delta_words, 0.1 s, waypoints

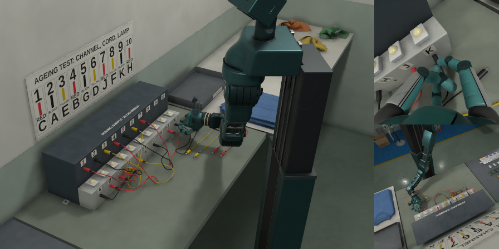R 0 1174 1853, -62 58 53, 73 66 15, 17, tips 0 29 104, 9 5 150, -9 5 149. Base. Camera 2009, 1 53 84, 100 -3 0

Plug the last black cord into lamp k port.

R right 2 near 2 tipaway 0 close 15t500500501i485492490m514492491 B500500501
